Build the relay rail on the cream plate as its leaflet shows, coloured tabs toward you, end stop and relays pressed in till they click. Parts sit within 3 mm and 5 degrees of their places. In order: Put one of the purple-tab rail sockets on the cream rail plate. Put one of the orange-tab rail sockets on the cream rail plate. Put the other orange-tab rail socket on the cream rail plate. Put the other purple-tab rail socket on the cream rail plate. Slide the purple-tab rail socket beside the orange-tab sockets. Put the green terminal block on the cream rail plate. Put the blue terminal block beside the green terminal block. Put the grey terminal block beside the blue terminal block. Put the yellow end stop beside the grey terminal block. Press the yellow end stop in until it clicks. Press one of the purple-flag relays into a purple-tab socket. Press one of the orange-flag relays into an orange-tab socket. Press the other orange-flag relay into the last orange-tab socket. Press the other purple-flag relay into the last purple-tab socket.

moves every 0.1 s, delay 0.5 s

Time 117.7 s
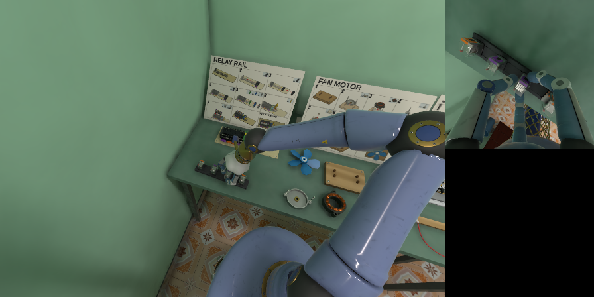C553 R505662343468594513587534465024t500488647i520512646m478513647e583559298 E520553

Rt500522485i466482475
hold
R500497500
R500491500
R500481502500499500500
R501469505i466483474m535482474
R505468519500499498500
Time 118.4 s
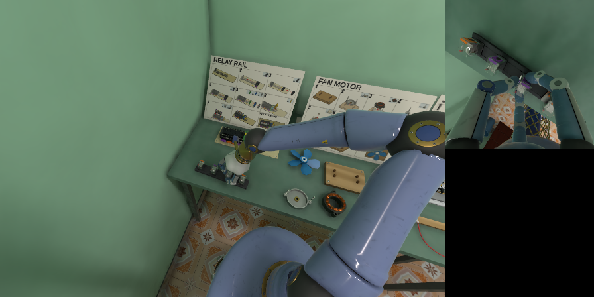C553 R505662343468594513587534465018t500491644i518510645m481511646e583559298 E520553

R510477539500499496500
R514488555500499495500
R516495561500499494500
R516498562500499494500
R515500561501499494500t500521486i465484475
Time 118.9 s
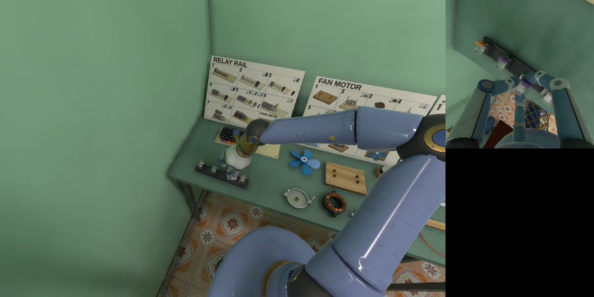C553 R506653344469594513588534466018t500491644i518510645m481511646e584558295 E520553

R515501555501500494500
R513501548501500494500
R510503539502500495500
R507508529502499496500
R505510518
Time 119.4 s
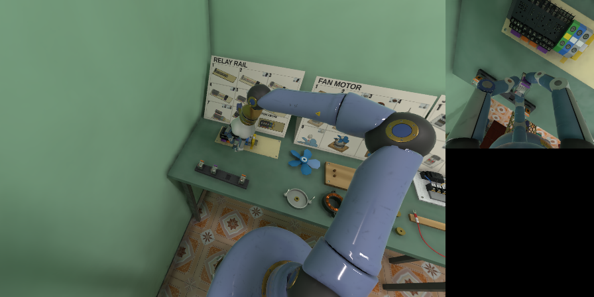C553 R514648373477597511591525467018t500491644i518510645m481511646e581567306 E520553

R502510508i465484474m536483473
R500507502
hold
hold
hold
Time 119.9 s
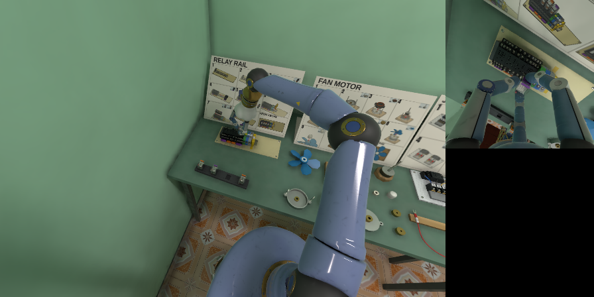C553 R520650394485598511593518468018t500491644i518510645m480511646e571578318 E520553

R500500500t500520487i464485474
hold
hold
hold
R501500500
R503501500
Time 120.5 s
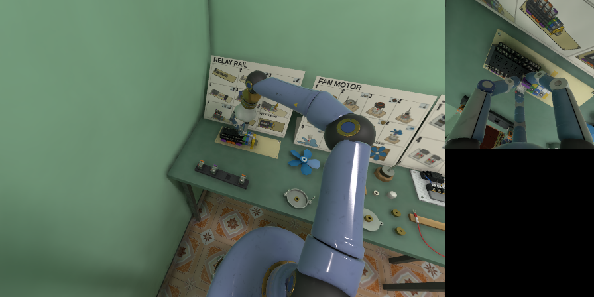C553 R520652395486598512593517468018t500491644i518510645m481511646e571580319 E520553

R504502500
R504503499
R503503499500500501500t500519488i464485473m537483473
R502502500
R501501500
R501501500
R501501500
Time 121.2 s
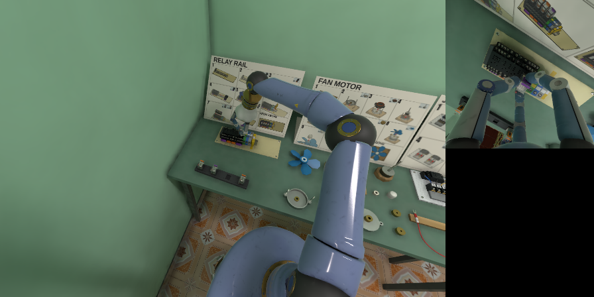C553 R521653395486598512593517468018t500491644i518510645m480511646e571580319 E520553

R500501500
R500502500t500518489m538483472
R500502499
R500500500
hold
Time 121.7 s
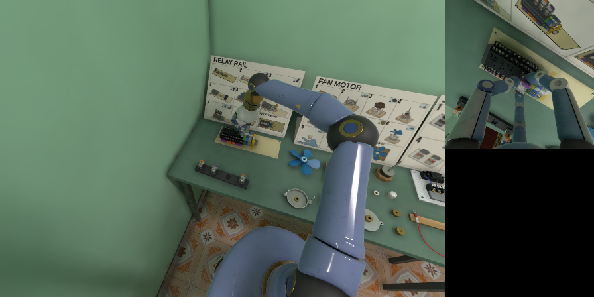C553 R522654395485598512593518468018t500491644i518510645m481511646e572581319 E520553

hold
hold
Ri463485472
hold
hold
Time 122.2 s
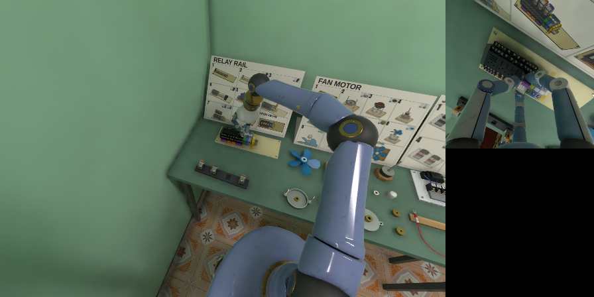C553 R522654395485598512593518468018t500491644i518510645m481511646e572581319 E520553

R499500500
R499501500
R498502500t500517490m538484472
R497501499
R498501497
R498501495i464486473
R499501494
R499501494498500501500m538483470
R499501496496500501500
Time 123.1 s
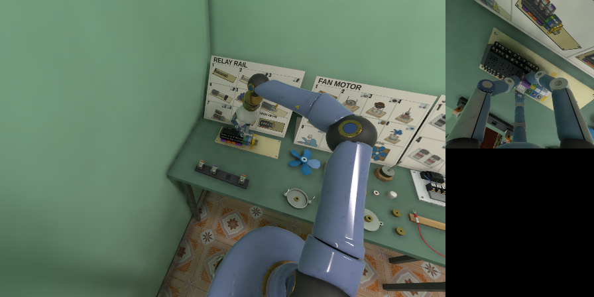C553 R522655395485598512593518468018t500491644i518510645m481511646e572581319 E520553

R499502497494499502500
R499504498494499502500
R500506499
R500507500t500516491i462488474
R500509501
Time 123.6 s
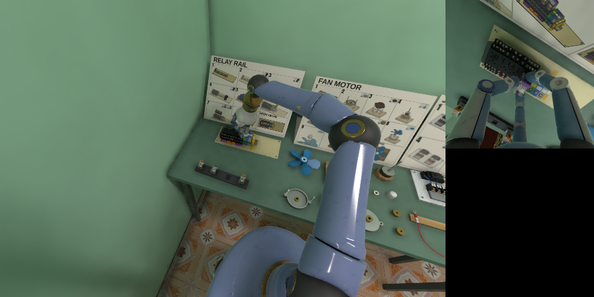C553 R522655394485598512593518468018t500491645i519509645m482511646e573580318 E520553

R500512502m537484473
R500513502
Rt500523484i467482477m533481476
hold
hold
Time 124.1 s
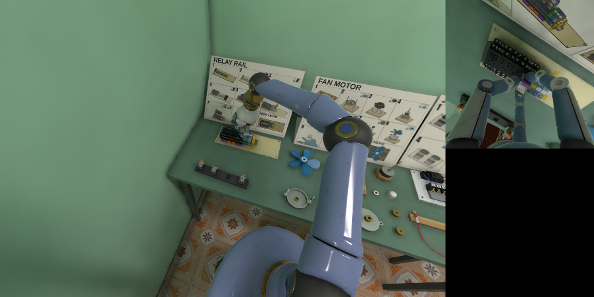C553 R522655395483598507593518467018t500491645i518509645m481511645e572583320 E520553

R500508501t500518488i473485483m528485482
R500506501t500507496i489494495m512494495
R500505501t500499500i500500501m500500501
R500503501i501501500m500501500
R500502501t500499500i501501500m500501500
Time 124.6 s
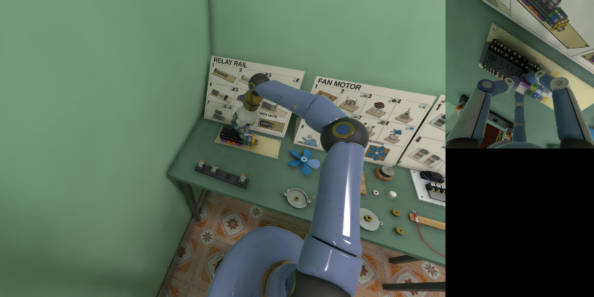C553 R522657395483598506593518467018t500491644i518509644m481510645e571585322 E520553

R500500501t500498500i501501500m499501500
R500498500t500493500i504503500m497503499
R500496500t500485502i509507501m492506500
R500491500t500486502i507506501
R500486499t500490502i504503501m497502501
R500477492i500500501m501500501
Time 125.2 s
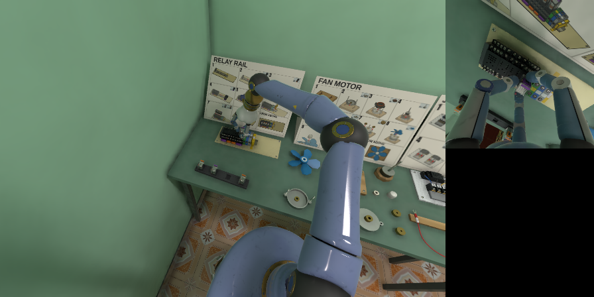C553 R522657395483598506593518467023t500489644i520510645m478511646e571585321 E520553

R501472481501500501500t500498500i498499500m503498500
R502479461501501503500m503498500
R502491443501502505500t500499500i498499500
R502498433501502505500
R502500431501501505500
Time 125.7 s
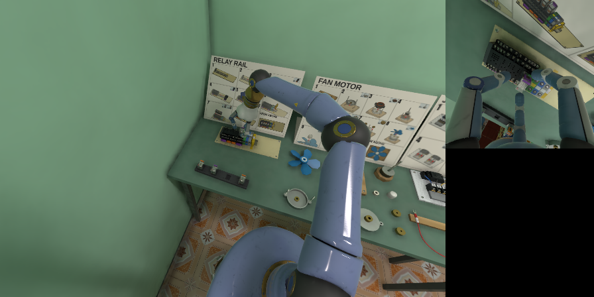C553 R522652395483598506593518467045t500473647i528516646m471516646e571583320 E520553

R502501432500501506500
R503501435500501506500
R503500442500501505500
R501502450500501504500
R501508464
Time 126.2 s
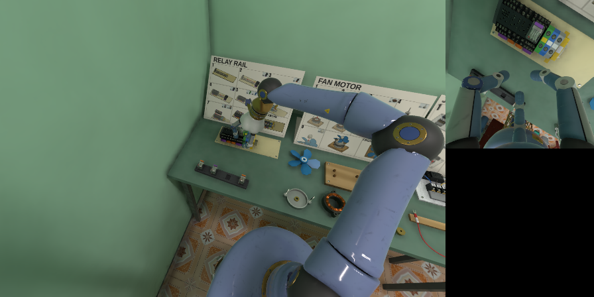C553 R522645370477597510591525466042t500471647i525515646m474514646e584568305 E520553

R500514476499500502500
R500514489
R500510496
R500505499
R500502500
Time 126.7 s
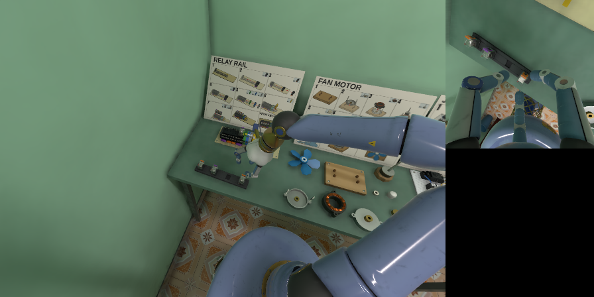C553 R522646340470594513588533465042t500471647i525514646m475514646e595556281 E520553

hold
hold
hold
R499504501
R497509501
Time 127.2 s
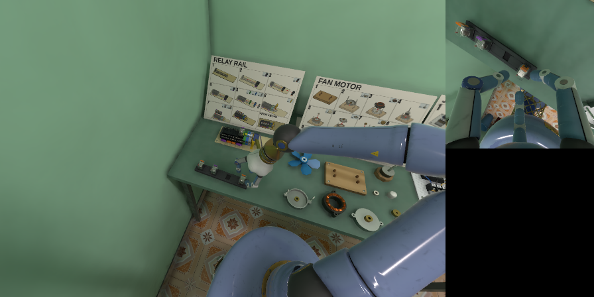C553 R522651335468594513587534465042t500471647i525514646m475514646e597556279 E520553

R496514502
R495518503
R495517503
R496513502
R497509501
R498507501
hold
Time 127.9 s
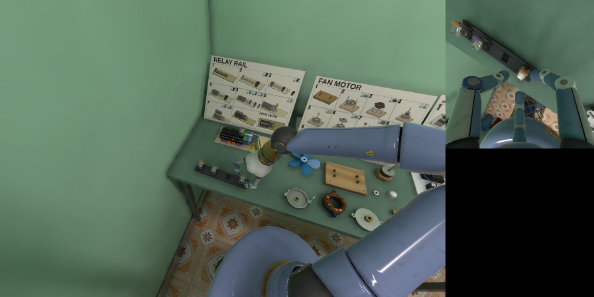C553 R522655336468594512587534465042t500471647i525514646m475514646e596557282 E520553

hold
hold
hold
hold
Rt500505500i496498500m504498500
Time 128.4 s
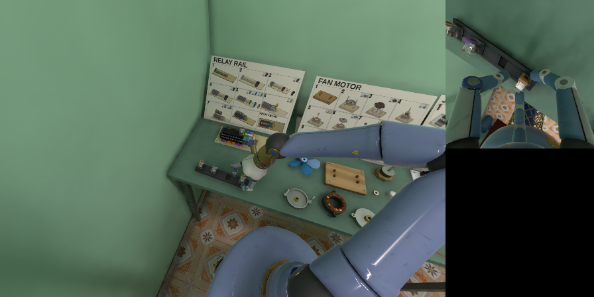C553 R519662337468594512587534465042t500471647i525514646m475514646e593559288 E520553

hold
Rt500505500i496498500m504498500
Rt500505500i496498500m504498500
Rt500505500i496498500m504498500
Rt500505500i500499500m501500500
Rt500505500i501500500m500501500
Rt500505500
